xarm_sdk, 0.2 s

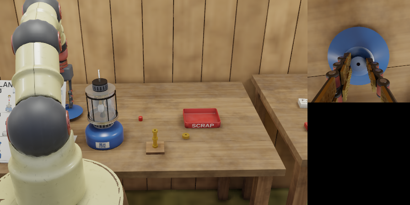R 788 183 59, 0 0 -100, -4 -100 0, 29. Base. Camera -600 -268 825, 88 4 -48, 4 -100 -1
arm.set_servo_cartesian([787.7, 183.2, 59.3, 179.8, 0.1, -2.4])
arm.set_gripper_position(190)
base.move(0.0, 0.0, 0.0)

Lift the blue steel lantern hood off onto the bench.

arm.set_servo_cartesian([787.3, 182.2, 45.6, 180.0, -0.4, -2.4])
arm.set_gripper_position(136)
base.move(0.0, -0.1, 0.0)
